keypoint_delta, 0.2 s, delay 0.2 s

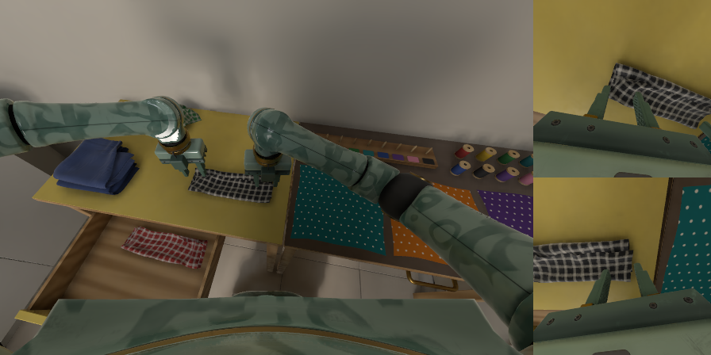R -1 492 292, -3 100 1, 100 3 2, 42. L -213 491 327, 2 100 1, 100 -2 0, 42. Base. Head 0 58. Camera 1305, 0 85 53, 100 0 0

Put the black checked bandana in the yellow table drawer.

R506508500494498511493502492 L496508500504499490506501507 B500500500
